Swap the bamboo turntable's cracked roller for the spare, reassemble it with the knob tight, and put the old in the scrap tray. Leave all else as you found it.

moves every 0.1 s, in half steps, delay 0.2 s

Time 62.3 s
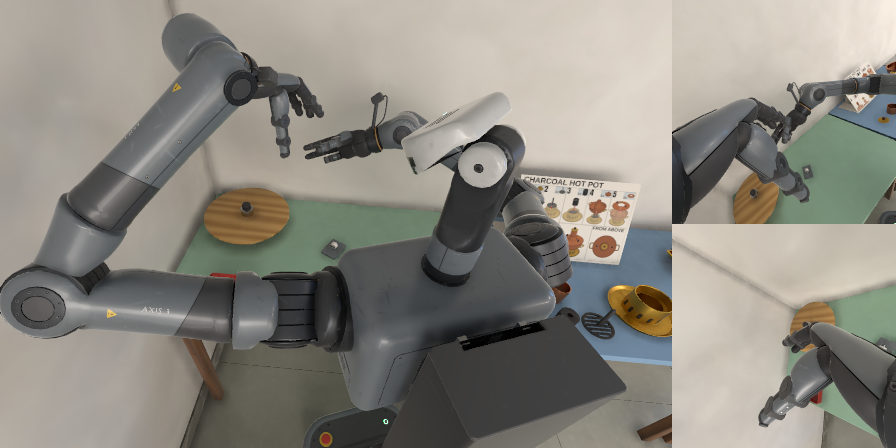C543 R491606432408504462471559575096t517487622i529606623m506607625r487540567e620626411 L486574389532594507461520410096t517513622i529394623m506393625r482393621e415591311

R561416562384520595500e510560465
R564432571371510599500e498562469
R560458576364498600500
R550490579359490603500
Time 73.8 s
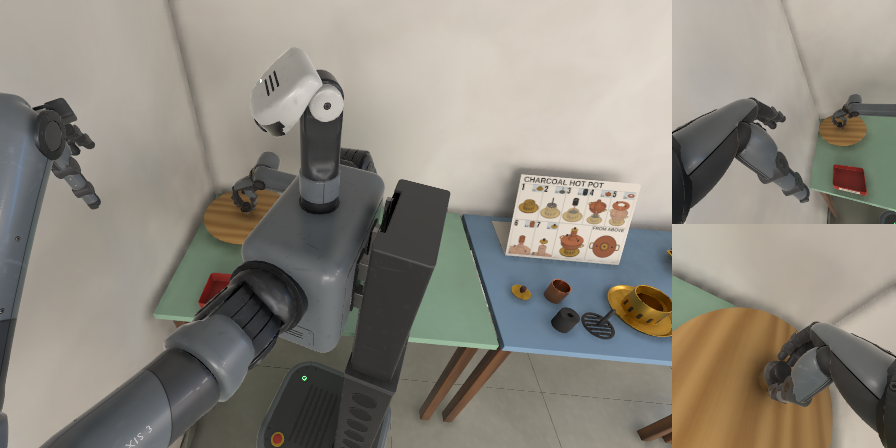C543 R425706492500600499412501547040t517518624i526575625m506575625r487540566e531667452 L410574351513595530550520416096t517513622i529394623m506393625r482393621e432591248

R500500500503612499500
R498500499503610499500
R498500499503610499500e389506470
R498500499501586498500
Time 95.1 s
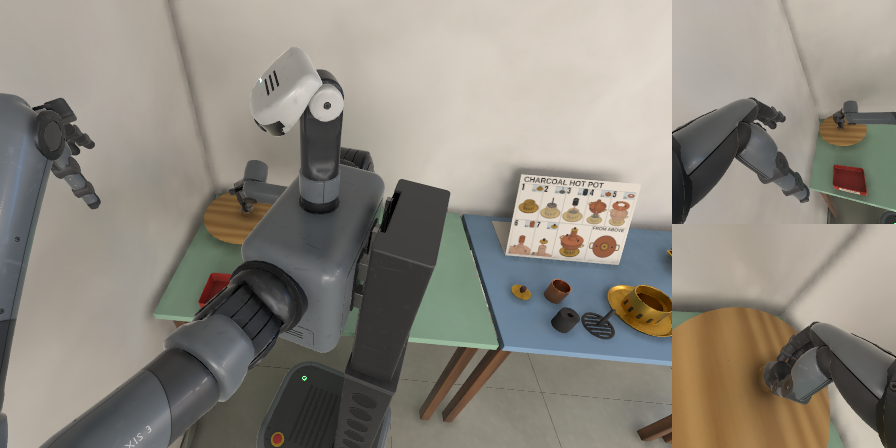C543 R425705492501600500433501574025t517525623i525568624m506567624r487540559e527668451 L410574351513594530550520416096t517513622i529394623m506393625r482393621e432592248

R500500500497392501500r500501499
R500500500498396499500e483420564
R501500503498398499500
R499500502498400499500
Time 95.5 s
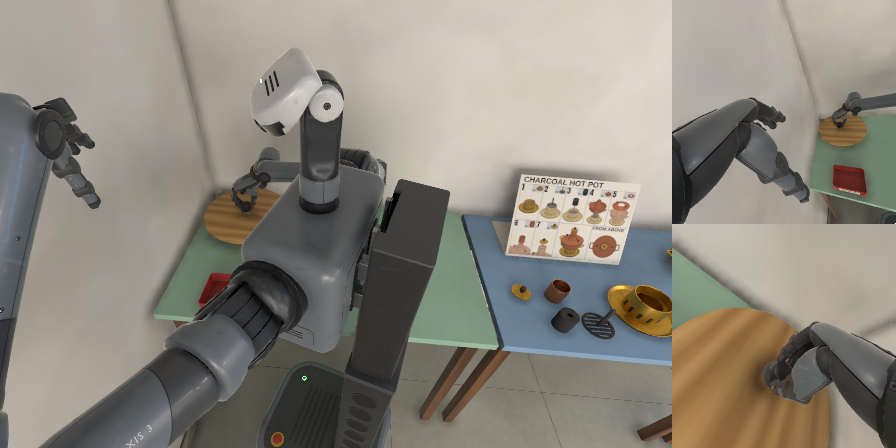C543 R425705492501600501400501503025t516526623i525568624m506567624r487542557e535649467 L410574351513595530550520416096t517513622i529394623m506393625r482393621e432592248

R500498500497428501500
R498498499497468501500
R498498499498492499500
hold
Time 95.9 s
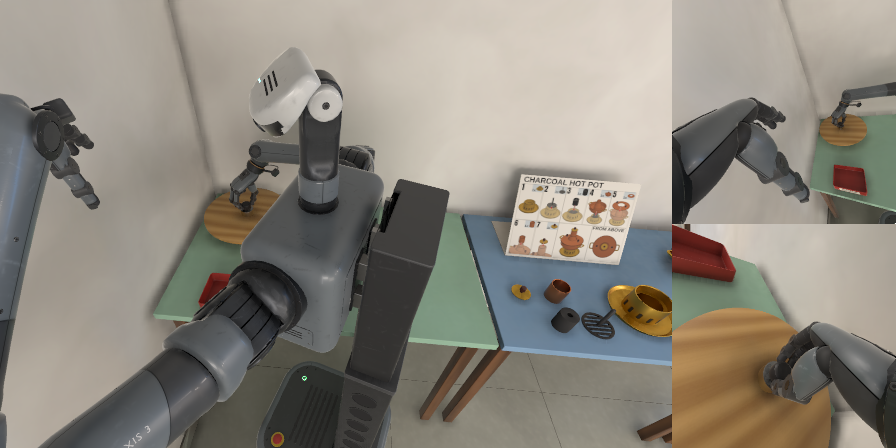C543 R425705492500600501416500446025t517526623i525568624m506567624r487542557e525642475 L410574351513595530550520416096t517513622i529394623m506393625r482393621e432592248

Rt501513497i500493498m500494498r500501500
R498498499500502500500t501506499i500497499m500497499
R500498500500504500500t500500499i500501500m500501500r500499500
R500498500500504500500t500499500r500499500
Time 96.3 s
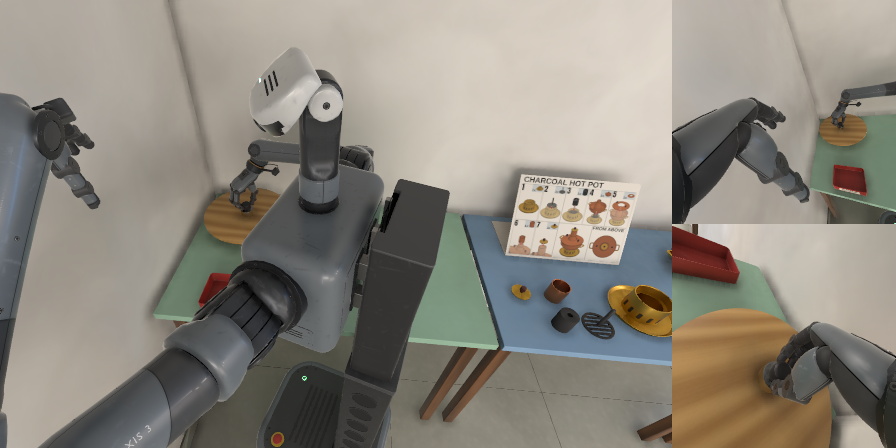C543 R425705492500600500417500445026t517525623i525568624m506567624r486543557e524642475 L410574351513595530550520416096t517513622i529394623m506393625r482393621e432592248

R500498500500506500500t500499500i500502500m500502500
R500500500500534500500t500499500i500502500m500502500
R500502500500570500500t500497500i500504500m500504500e548524472
R501502498502592501500t500496500i500504500m500505500r500499504e552546456
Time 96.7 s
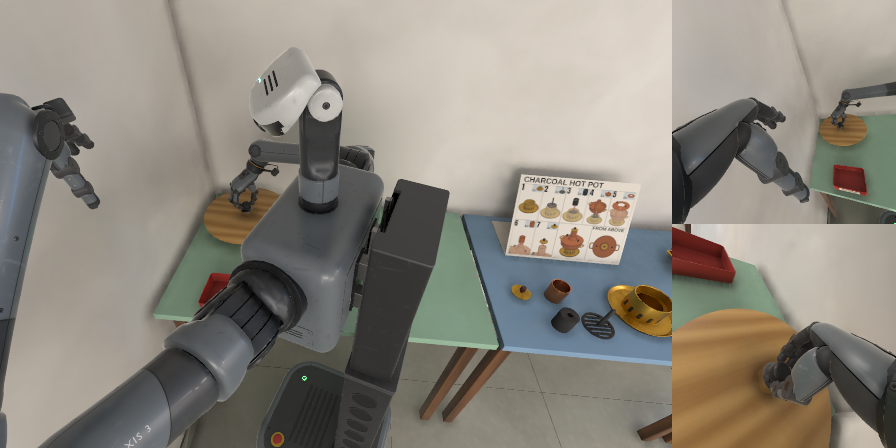C543 R425705492500600500413500450030t517522623i526570624m506569624r487542557e525642475 L410574351513595530550520416096t517513622i529394623m506393625r482393621e432592248

R501500498502600501500r500499505
R499498497502604501500r500500507e518570438
R498500499502608501500r500499506
R497500501502610501500r500499505
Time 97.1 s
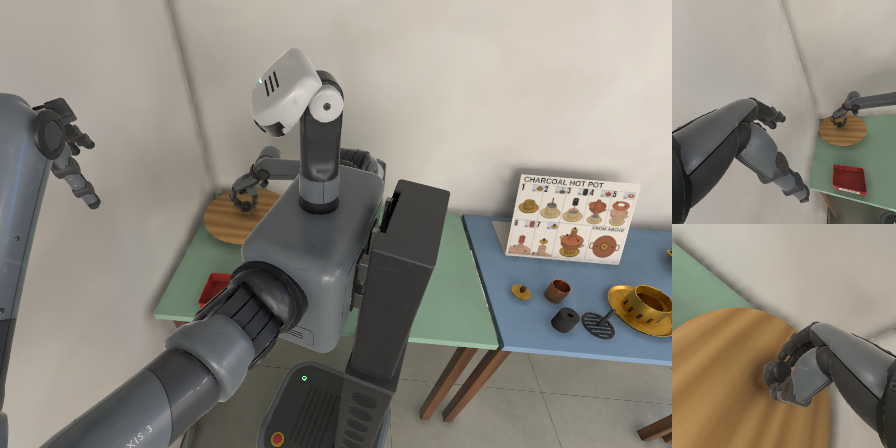C543 R425705492501600500401501516038t516519623i526574624m506574624r487541561e534649468 L410574351513595530550520416096t517513622i529394623m506393625r482393621e432591248

R498500499504610501500
R500500500504612500500
R500500500503612499500t500501500
R500500500502612501500
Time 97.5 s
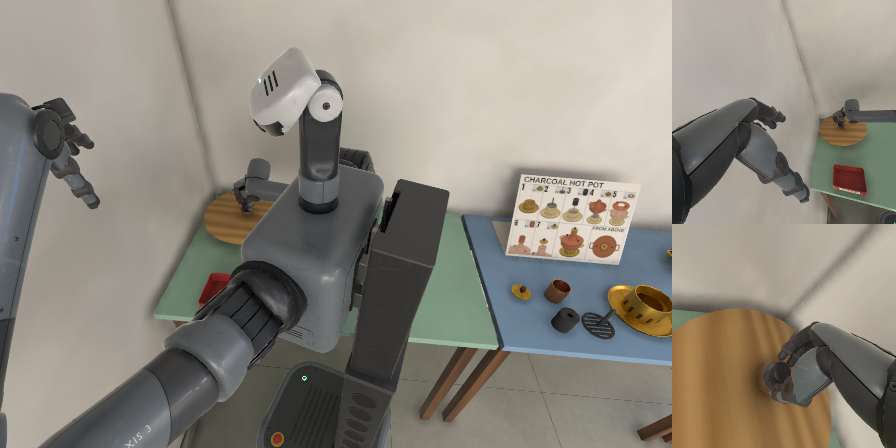C543 R425705492500600499443500582039t516518623i526574624m506574624r487540566e529666453 L410574351513595530550520416096t517513622i529394623m506393625r482393621e432591248

R499502497501610498500e388522463
R499500497501594498500
R499500497501552498500
R501500498501516498500
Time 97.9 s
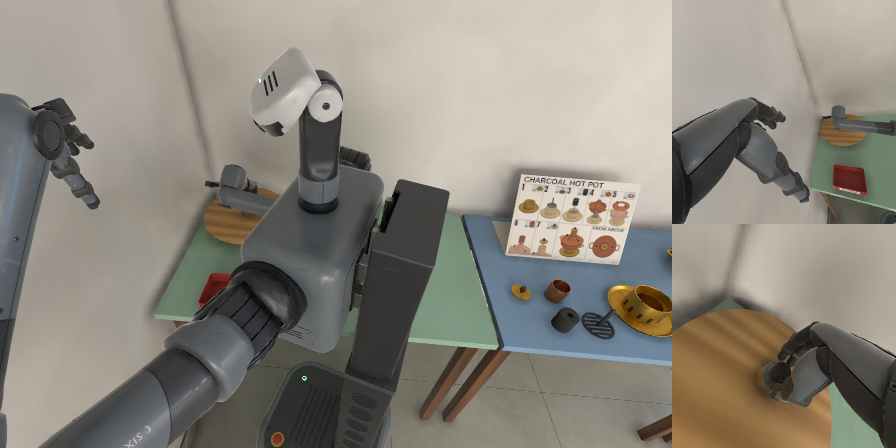C543 R425705492499600500520501598038t516519623i526574624m506574624r487540566e508675442 L410574351513595530550520416096t517513622i529394623m506393625r482393621e432591248

hold
hold
hold
Rt500501500i500499500m500499500
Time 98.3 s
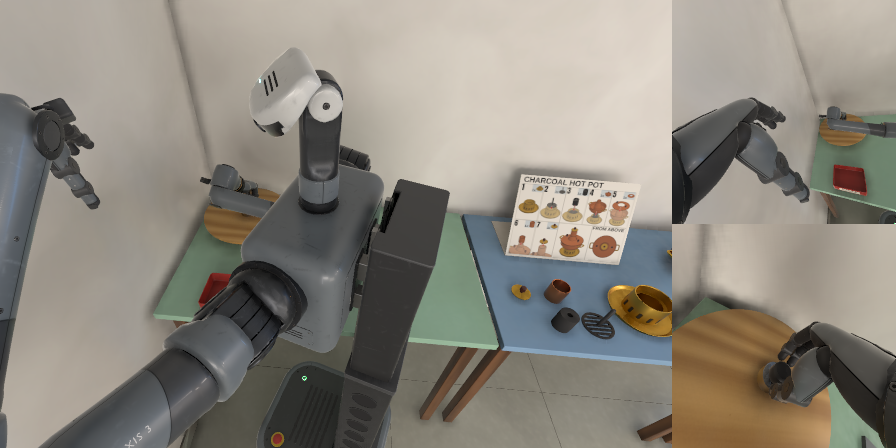C543 R425705492500600500534500594038t516519623i526574624m506574624r487540566e500675440 L410574351513595530550520416096t517513622i529394623m506393625r482393621e432591248

Rt500505500i500496500m500496500
hold
Rt500504500i500496500m500496500
Rt500504500i500496500m500496500
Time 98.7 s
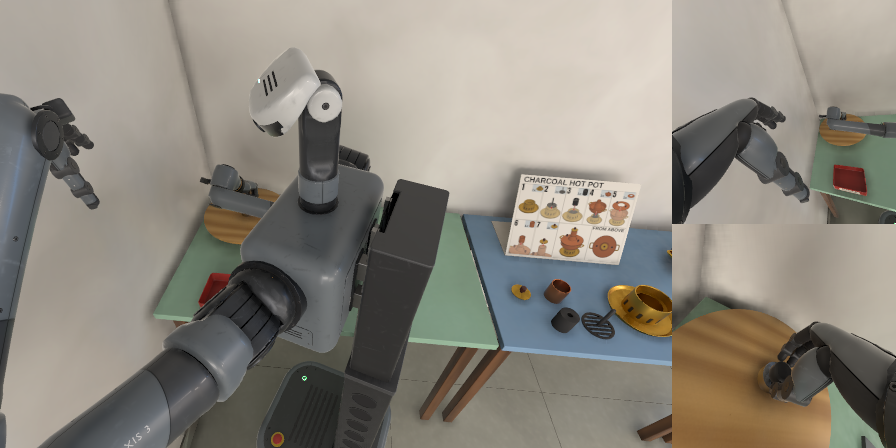C543 R425705492500600500534500594034t517522623i526572624m506572624r487540566e500675440 L410574351513595530550520416096t517513622i529394623m506393625r482393621e432592248

Rt500499500i500496500m500496500
Ri500499500m500496500
Rt501506499i500498500m500498500
Rt501514497i500495499m500495498r500500497
Rt501516496i500494498m500495497
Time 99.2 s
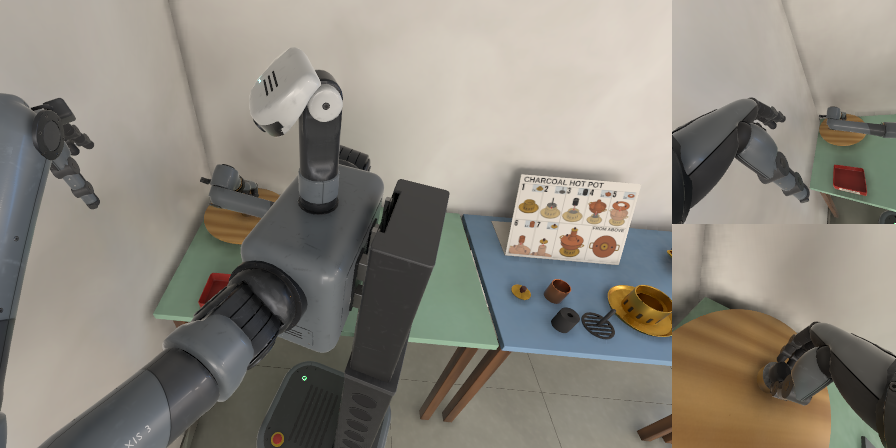C543 R425705492500600500534500594029t517522624i525569625m506567625r487540566e500675440 L410574351513595530550520416096t517513622i529394623m506393625r482393621e432592248

R500500500500498500500t501513497r500500497
R502500501500464500500t501514497i499493498m500493498r500500497
R501500503500418500500r500500497
R502500501498394499500t502515497i499492499m500492498r500500497e609480540
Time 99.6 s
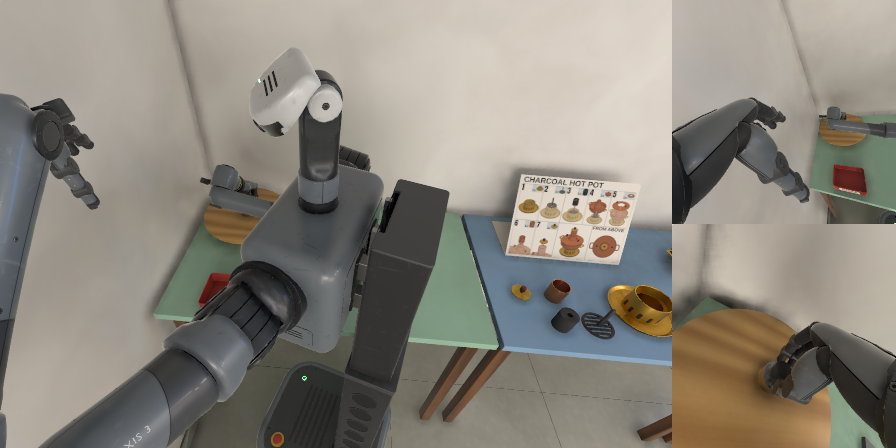C543 R425705492500600500531500595026t516525623i525568624m506568624r487540563e500675440 L410574351513594530550520416096t517513622i529394623m506393625r482393621e432592248

R500500500498388499500t502518495i499492498r500500497
R500500500498386499500t502519495i499490498m500491497
R500500500500386500500t501519495r500501498e587440557
R500500500499386502500r500501498
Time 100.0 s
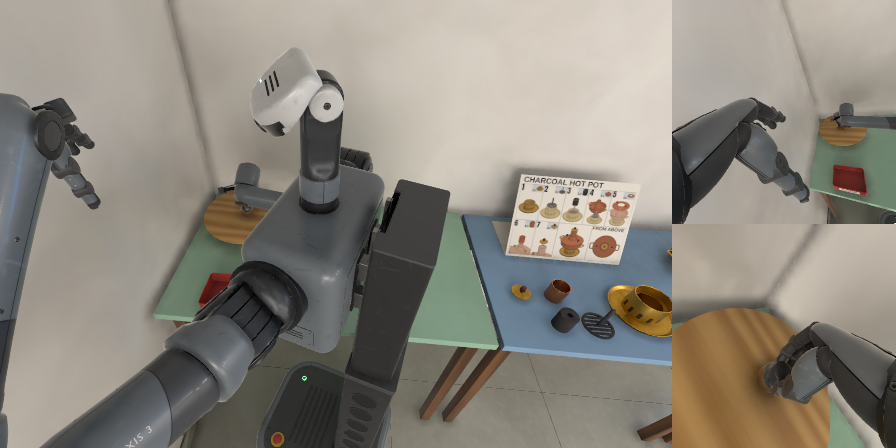C543 R425705492501600500456500590025t517525623i525568624m506567624r487540559e520672448 L410574351513594530550520416096t517513622i529394623m506393625r482393621e432592248

R500500500497388501500
R500500500497392501500
R502502501498396499500r500501499e492416568
R502502501498398499500
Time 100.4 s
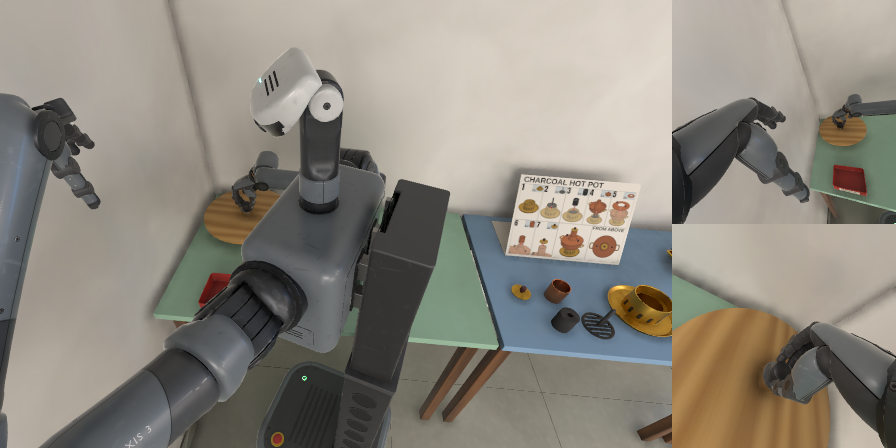C543 R425705492501600501404500527025t516525623i525567625m506567624r487541557e534657461 L410574351513594530550520416096t517513622i529394623m506393625r482393621e432592248

R502500501498398499500
R500500500497416501500
R500500500497456501500
R500500500498486499500
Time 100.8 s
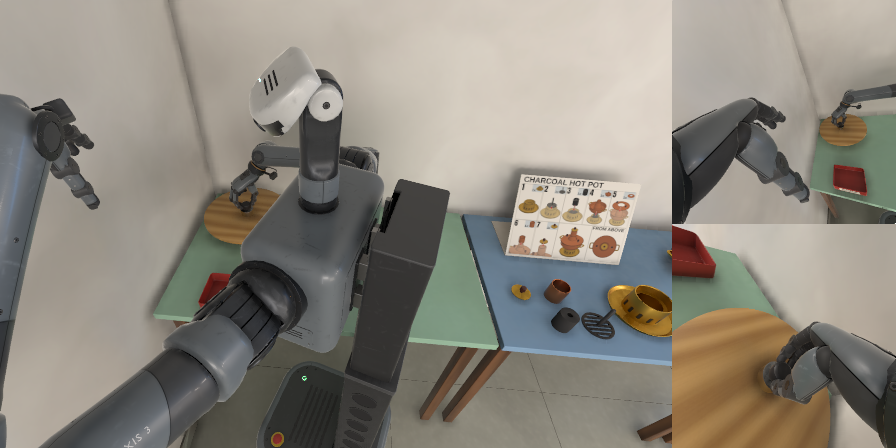C543 R425705492500600501411501455025t516525623i525567625m506567624r487542557e529643473 L410574351513594530550520416096t517513622i529394623m506393625r482393621e432592248

hold
hold
R500500500500502500500t501511498i500495499m500495499
R500500500500504500500t500501500i500499500m500499500
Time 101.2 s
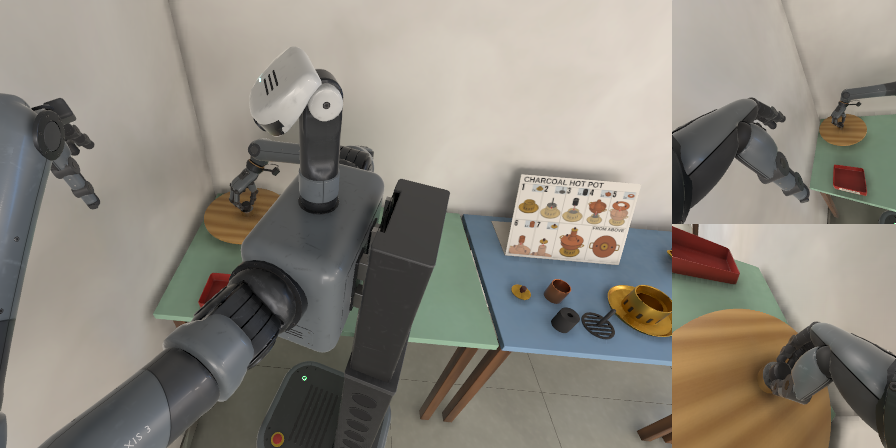C543 R425705492500600500417500445025t516525623i525567625m506567624r487542557e524643475 L410574351513595530550520416096t517513622i529394623m506393625r482393621e432592248

R500500500500506500500t500499500i500501500m500501500
R500500500500512500500t500499500i500502500m500502500
R500502500501542498500t500499500i500502500m500502500
R500502500501576498500t500498500i500503500m500503500e551508482
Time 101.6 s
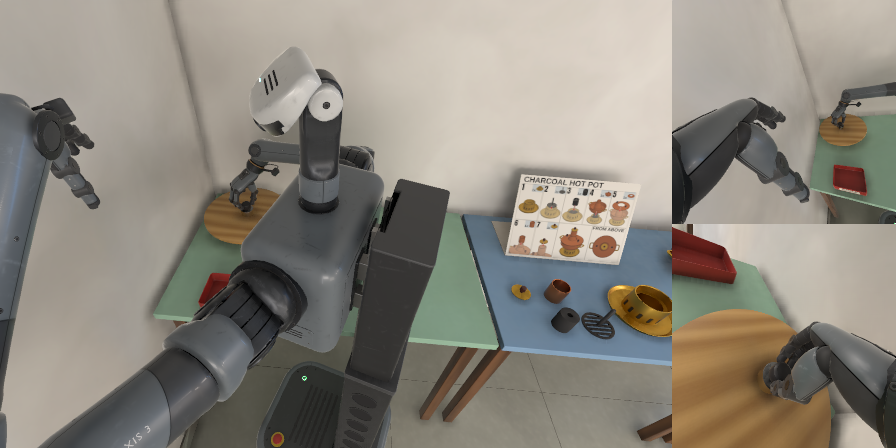C543 R425705492500600500415500448028t516523624i525568625m506568625r487542557e525643475 L410574351513595530550520416096t517513622i529394623m506393625r482393621e432592248

R500500500502592501500t501495500i501506500m500505500r500499503
R499498497501596503500m500505500r500499505e539544457
R499498497501600503500t501498500i500503500r500499505
R498500499504606501500r500499506
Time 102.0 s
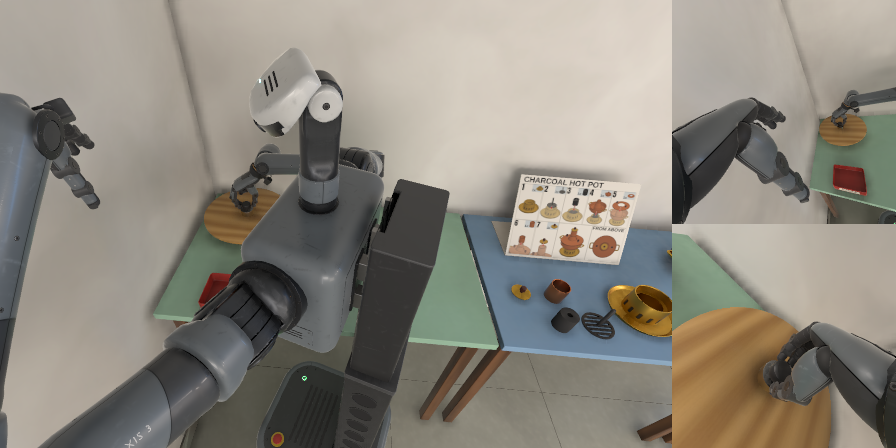C543 R425705492501600500400501500036t516520624i526573625m506572625r487541558e533644471 L410574351513595530550520416096t517513622i529394623m506393625r482393621e432592248

R497500501504610501500r500499505
R497498501502612501500r500500504
R499498502502612501500
R498500499503610499500r500500501
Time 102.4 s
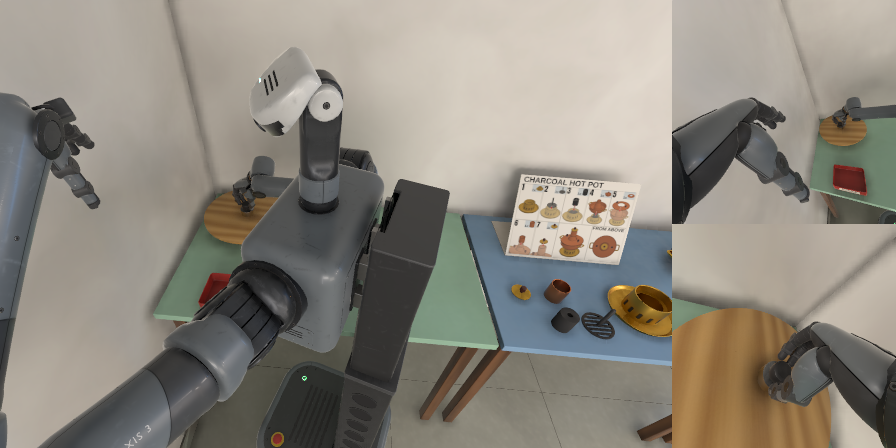C543 R425705492500600499429500571039t517519624i526575625m506575625r487540565e533661458 L410574351513595530550520416096t517513622i529394623m506393625r482393621e432591248

R498500499503610499500
R498500499503612499500
R499500497501590498500e403512474
R500500496501546498500
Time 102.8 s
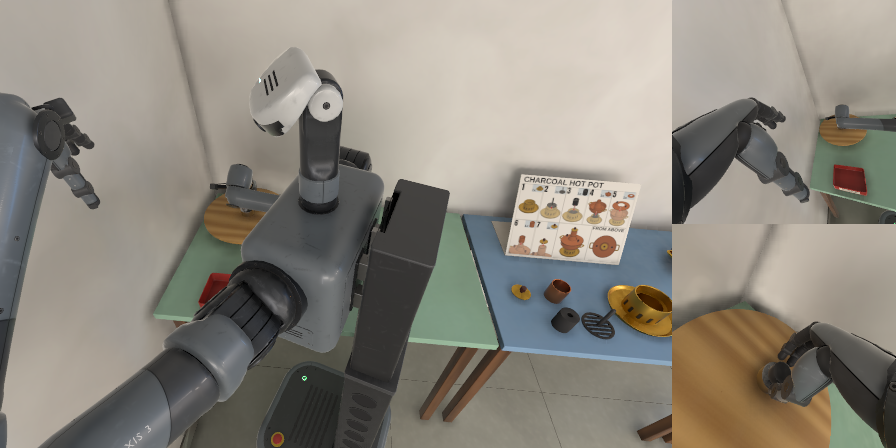C543 R425705493499600500504500600039t517519624i526575625m506575625r487540566e514673446 L410574351513595530550520416096t517513622i529394623m506393625r482393621e432591248

R501500498501514498500
hold
hold
Rt500505500i499494500m500495500
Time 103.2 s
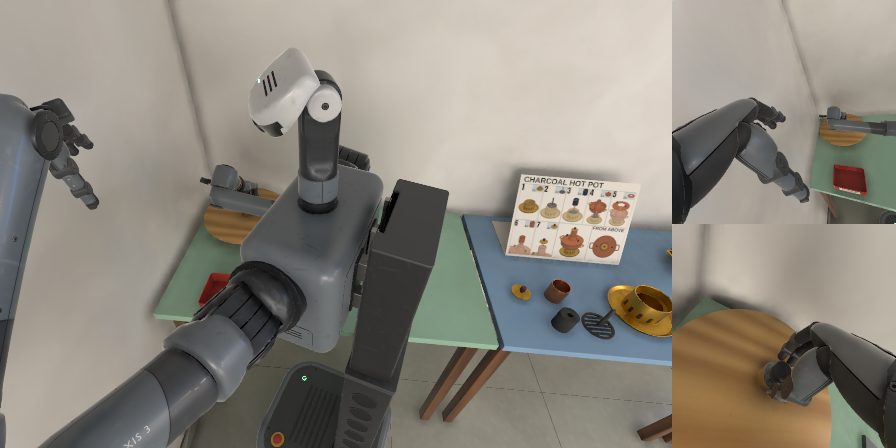C543 R425705492500600500535500594039t517519624i526575625m506575625r487540566e501675443 L410574351513595530550520416096t517513622i529394623m506393625r482393621e432592248

hold
Rt500505500i499494500m500495500
Rt500504500i499494500m500495500
Rt500501500i500499500m500495500
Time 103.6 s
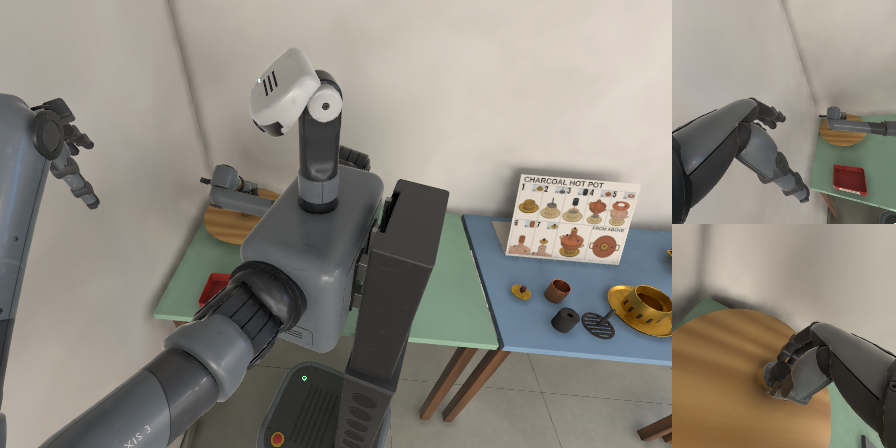C543 R425705492500600500535500594031t517523624i526570625m506570625r487540566e501674443 L410574351513595530550520416096t517513622i529394623m506393625r482393621e432591248

Rt500506499i500496499m500497499
Rt501514497i499493498m500495498r500500497
Rt501515496m500495497
R500498500500478500500t501513497r500500497
R501498503500436500500t501514497i499491498m500493498r500500497
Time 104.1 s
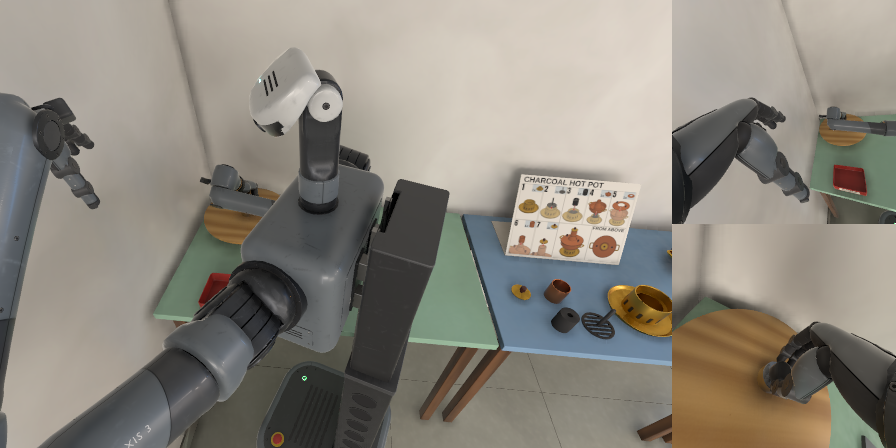C543 R425705492500600500534500594027t517525624i525568625m506568625r487540565e501674443 L410574351513595530550520416096t517513622i529394623m506393625r482393621e432592248

R501498503498402499500t501515497m500492498r500500497
R502498501498388499500t502517496i499490498m500492498r500500497e609466544
R500500500500386500500t502520494i499490497m500491497r500500497
R500500500499388502500t502521494i499489497
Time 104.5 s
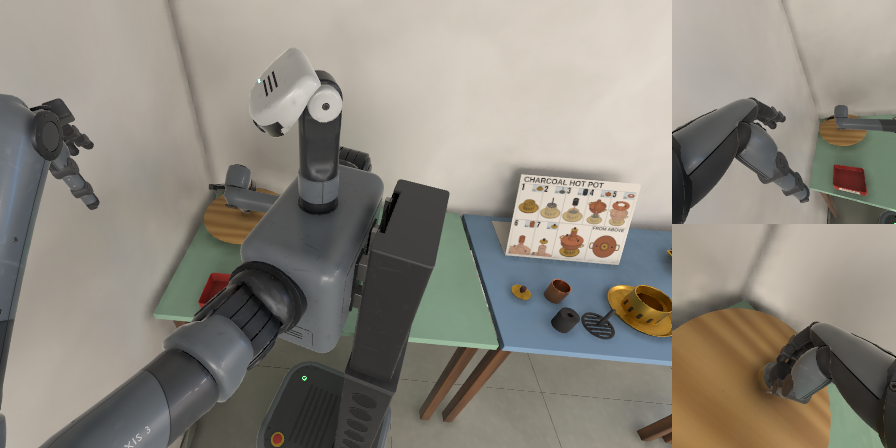C543 R425705492501600500484500599026t517525624i525567625m506567625r487540561e513673446 L410574351513594530550520416096t517513622i529394623m506393625r482393621e432592248

R500500500497388501500r500501498
R500500500498386499500t502520494r500501498e552412573
R500498500497390501500
R502500501497396501500
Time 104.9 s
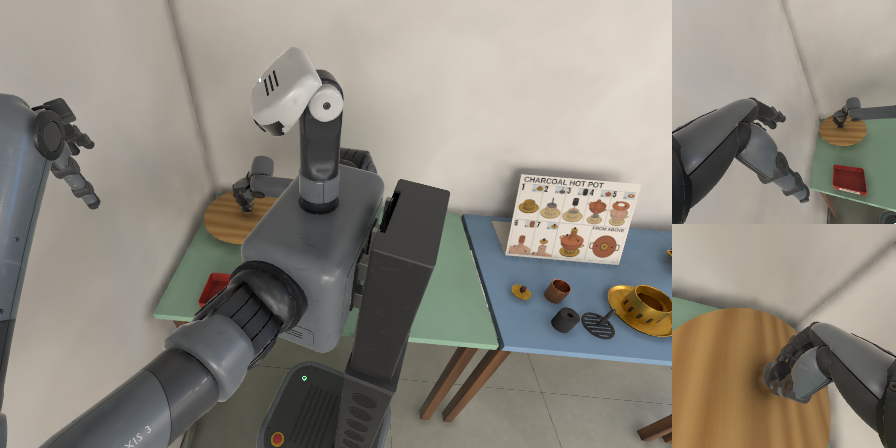C543 R425705492501600500416501554025t517525624i525567625m506567625r487541558e532661457 L410574351513594530550520416096t517513622i529394623m506393625r482393621e432592248

R502500501498402499500r500501499e478428556
R502500501498404499500
R500498500497406501500
R500498500497434501500
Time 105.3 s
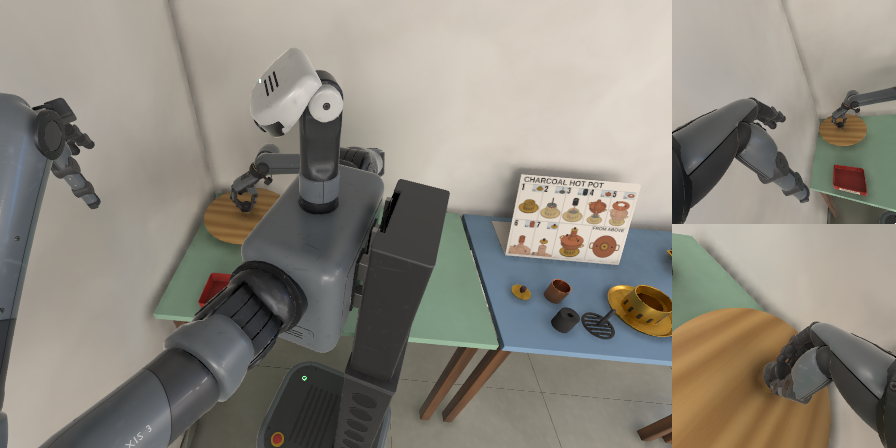C543 R425705492501600501402501480025t517525623i525567625m506567625r487542557e533643472 L410574351513595530550520416096t517513622i529394623m506393625r482393621e432592248

R500498500498472499500
hold
R500498500500500500500
Rt502516496i499492498m500494498r500501500
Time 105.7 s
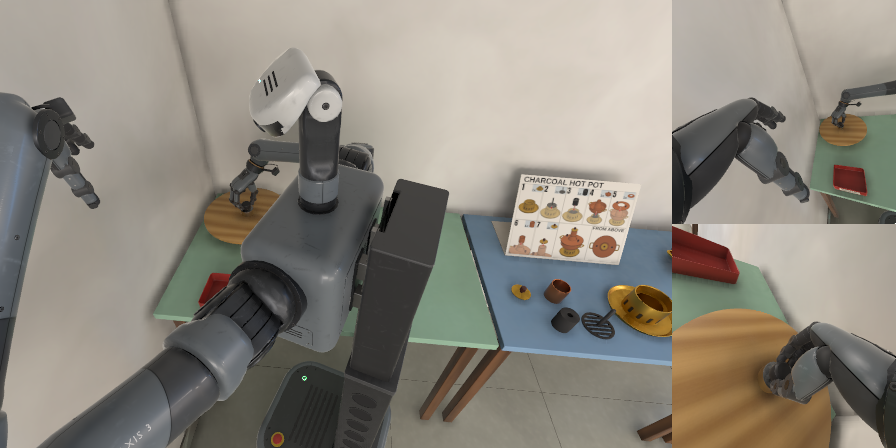C543 R425705492500600500417500445025t517525623i525567625m506567625r487542557e524641476 L410574351513595530550520416096t517513622i529394623m506393625r482393621e432592248

Rt501512497i500494498m500495498
R500498500500502500500t500505499i500497499m500498499
R500498500500504500500t500499500i500499500m500499500r500499500
R500498500500504500500t500499500i500501500m500501500
R500498500500508500500t500499500i500502500m500502500
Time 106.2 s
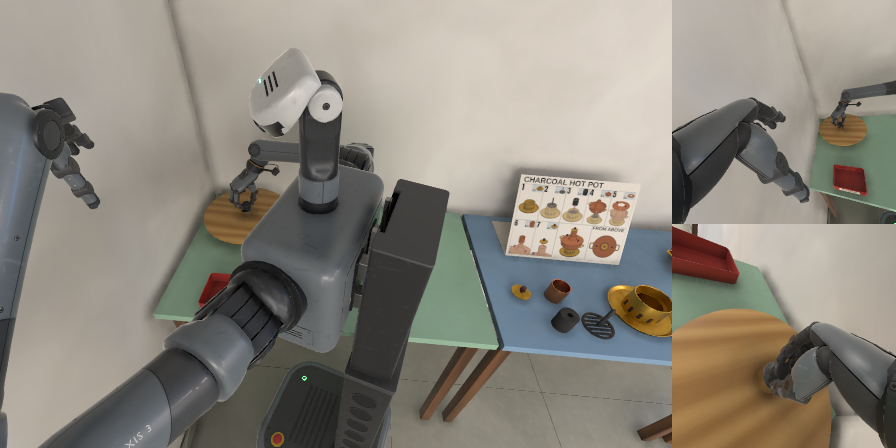C543 R425705492500600500416500445026t517525623i525568625m506568625r486543557e524641476 L410574351513595530550520416096t517513622i529394623m506393625r482393621e432591248

R500500500501538498500t500499500i500502500m500502500
R500502500501574498500t500496500i500505500m500505500r500500501e549518475
R501500498502592501500t500495500i500505500m500505500r500499505e553540459
R501498498501596503500t500497500r500498506
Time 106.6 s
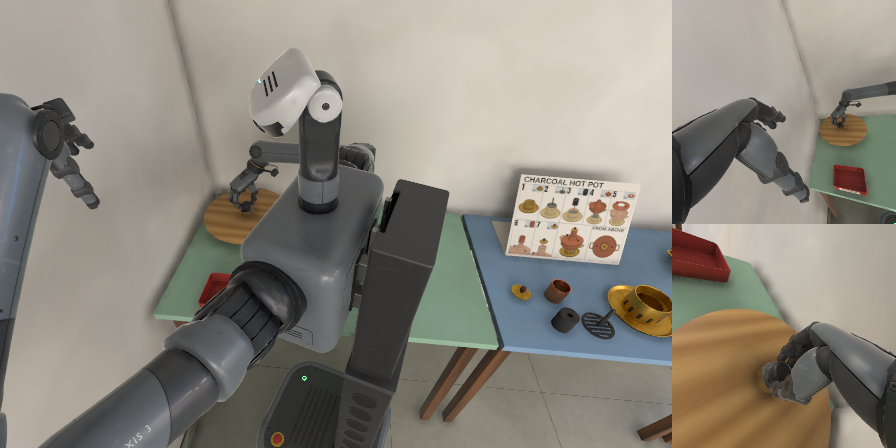C543 R425705492501600500410501457031t517522624i526570625m506569625r487542557e527640475 L410574351513595530550520416096t517513622i529394623m506393625r482393621e432591248

R499498497501598503500r500498506e519570443
R498502499502604501500r500500505
R497502501502610501500r500500504
R498500499504612501500
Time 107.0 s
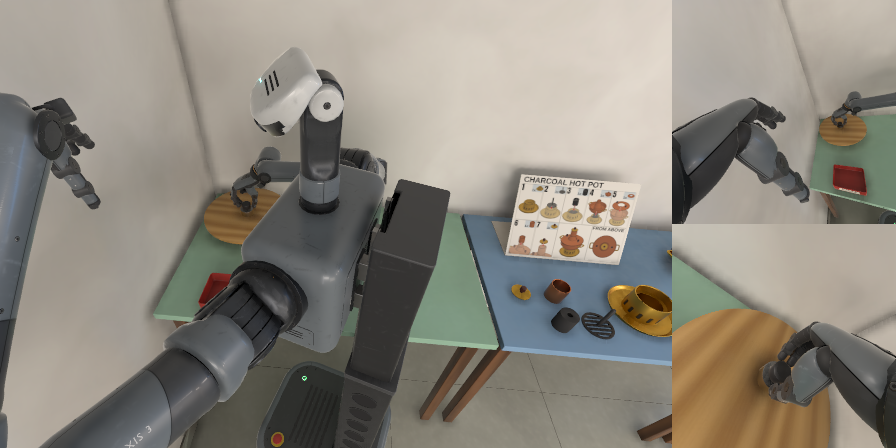C543 R425704492500600499403501525039t517519624i526574625m506574625r487540562e535651466 L410574351513595530550520416096t517513622i529394623m506393625r482393621e432592248

R498500499503612499500
R500500500503612499500
R498500499503612499500e396540458
R499502497501612498500
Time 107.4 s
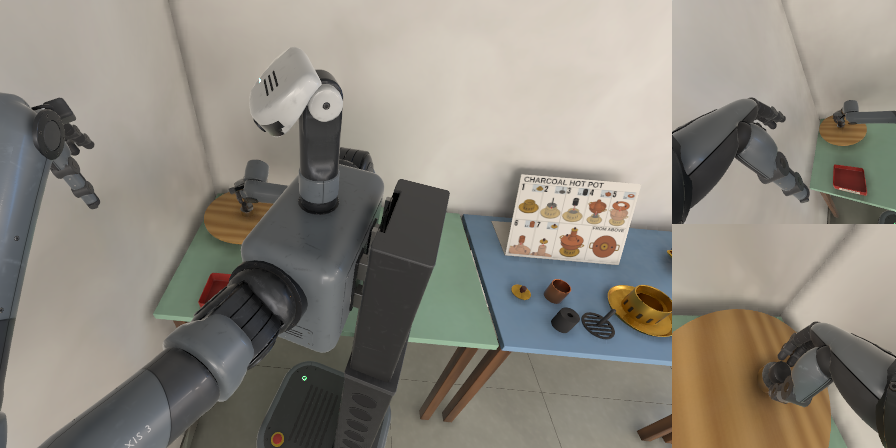C543 R425705493499600499452500588039t516519624i526575625m506574625r487540566e525668451 L410574351513595530550520416096t517513622i529394623m506393625r482393621e432591248

R499500497501594498500
R500500496501550496500
R501500498501516498500
hold
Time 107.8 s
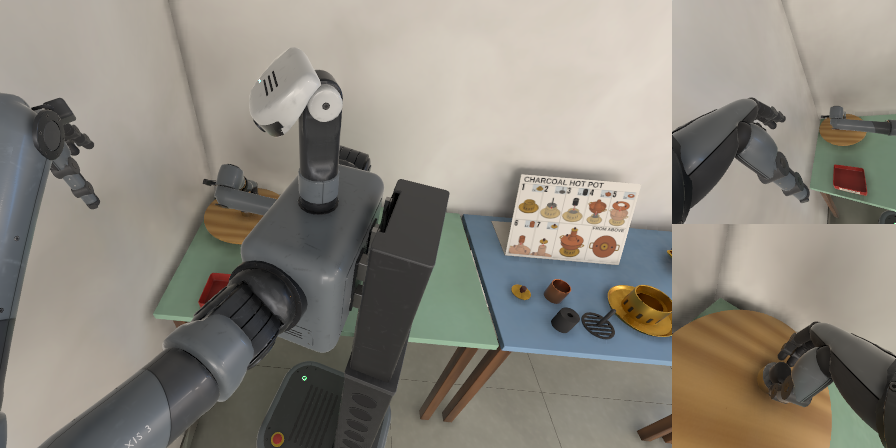C543 R425705492499600500528500596039t517519624i526575625m506574625r487540566e503675443 L410574351513595530550520416096t517513622i529394623m506393625r482393621e432591248

hold
Rt500505500i500495500m500495500
hold
Rt500505500i499495500m500495500
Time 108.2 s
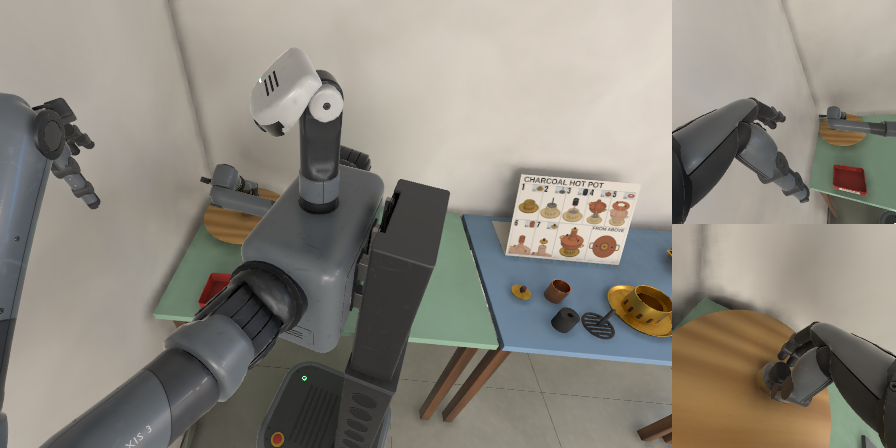C543 R425705492499600500535500594039t517519624i526575625m506574625r487540566e501675442 L410574351513595530550520416096t517513622i529394623m506393625r482393621e432591248

Rt500505500i499494500m500495500
Rt500502499i500498499m500499499
Rt501510498i500496499m500496498r500500498
Rt502517496i499493498m500493497r500500497
